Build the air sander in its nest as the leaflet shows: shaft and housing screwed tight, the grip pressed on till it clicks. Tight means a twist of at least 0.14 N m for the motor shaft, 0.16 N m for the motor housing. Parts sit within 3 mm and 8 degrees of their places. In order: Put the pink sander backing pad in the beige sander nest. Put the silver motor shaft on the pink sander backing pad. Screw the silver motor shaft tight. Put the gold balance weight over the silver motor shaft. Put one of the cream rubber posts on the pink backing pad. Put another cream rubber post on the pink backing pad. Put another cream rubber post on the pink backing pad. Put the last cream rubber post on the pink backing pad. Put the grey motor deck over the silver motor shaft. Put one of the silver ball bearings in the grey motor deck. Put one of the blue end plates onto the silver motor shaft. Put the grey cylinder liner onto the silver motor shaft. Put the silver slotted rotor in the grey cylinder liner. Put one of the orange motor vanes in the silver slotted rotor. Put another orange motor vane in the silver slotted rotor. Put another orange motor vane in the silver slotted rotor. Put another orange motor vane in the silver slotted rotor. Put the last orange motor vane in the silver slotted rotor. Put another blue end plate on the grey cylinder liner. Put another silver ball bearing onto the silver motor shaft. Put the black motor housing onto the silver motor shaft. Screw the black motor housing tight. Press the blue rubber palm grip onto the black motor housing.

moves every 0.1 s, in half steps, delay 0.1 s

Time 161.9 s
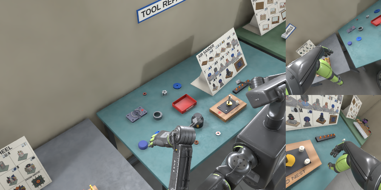C544 R638831573499600501538500592026t515526624i523568626m507567625r490541566l479539560e701762539 L500755431500600500571500429096t515512623i521394624m504394625r487393622l472396602e506755355

R577526481498550499500e520506473
R558530485499538497500e515508482
R535528491501524498500e503504497
R516520497500512500500
hold
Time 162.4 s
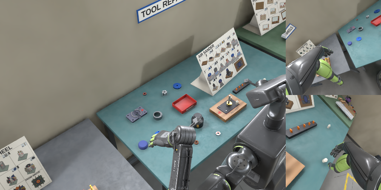C544 R654838569500600500569500572026t515526624i523568626m507567625r490541566l479539560e706763534 L500755431500600500570500429096t515512623i521394624m504394625r487393622l472396602e506755355

hold
hold
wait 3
R497500501
hold
hold
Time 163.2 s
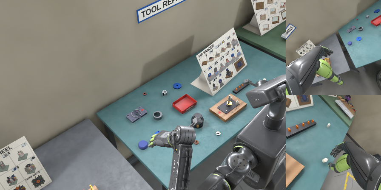C544 R654839569500600500569500572026t515526624i523568626m507567625r490541566l479539560e705763534 L500755431500600500571500429096t515512623i521394624m504394625r487393622l472396602e506755355

hold
R494506504500502500500t500497500i500503499m500503500
R490514509
R491526507
R494534504
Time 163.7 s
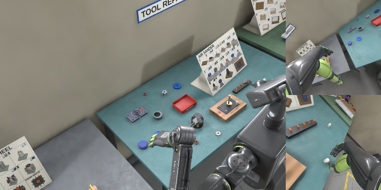C544 R653840570500600500570500571030t515524624i523570625m507569625r490541566l479539560e703763536 L500755431500600500571500429096t515512623i521394624m504394625r487393622l472396602e506755355

R497532503
R500524500
R501512498
hold
hold
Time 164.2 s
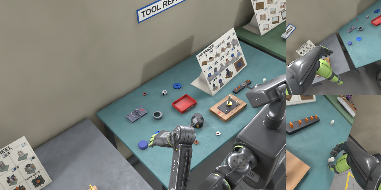C544 R652848571500600500570500571032t515523624i523571625m507570625r490541566l479539560e700763540 L500755431500600500570500429096t515512623i521394624m504394625r487393622l472396602e506755355

hold
R500498500501502498500t500506500i500496500m500495500
hold
R500500500500500500500t500506500m500495500
Rt500505500i500496500m500495500
Rt500504500m500495500
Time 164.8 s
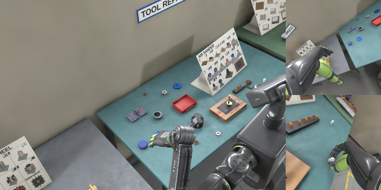C544 R652848571500600500570500571021t515529625i523567625m507565625r490541566l479539560e699763541 L500755431500600500571500429096t515512623i521394624m504394625r487393622l472396602e506755355

Rt500504500i500496501m500494500
Rt500505500i500496501m500494500
Rt500505500i500495500m500494500
Rt500500499i500493499m500500499
Ri500493499
